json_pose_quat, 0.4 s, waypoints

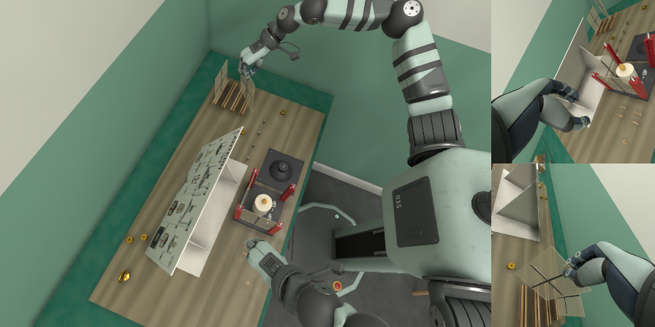R 560 -412 246, 8 5 -100, 85 52 9, 0, tips 13 34 103, 20 43 105, 5 43 105, -8 36 47. L 455 139 290, 0 0 -100, -78 63 0, 39, tips 13 -14 104, 20 -66 105, 6 -66 105, -8 -34 55. Base. Camera 540 168 880, -2 -39 -92, -99 -14 8
{"right": {"position": [0.560, -0.412, 0.246], "rotation": [0.024, 0.489, 0.871, 0.041], "gripper": 0.000, "thumb": [0.013, 0.034, 0.103], "index": [0.020, 0.043, 0.105], "middle": [0.005, 0.043, 0.105], "ring": [-0.008, 0.036, 0.047]}, "left": {"position": [0.455, 0.139, 0.290], "rotation": [0.003, -0.429, 0.903, 0.000], "gripper": 0.039, "thumb": [0.013, -0.014, 0.104], "index": [0.020, -0.066, 0.105], "middle": [0.006, -0.066, 0.105], "ring": [-0.008, -0.034, 0.055]}, "base": [0.000, 0.000, 0.000]}

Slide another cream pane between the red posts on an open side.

{"right": {"position": [0.519, -0.365, 0.276], "rotation": [0.032, 0.265, 0.962, 0.062], "thumb": [0.020, 0.074, 0.073], "index": [0.013, 0.019, 0.090], "middle": [0.003, 0.022, 0.089]}, "left": {"index": [0.021, -0.066, 0.105]}}
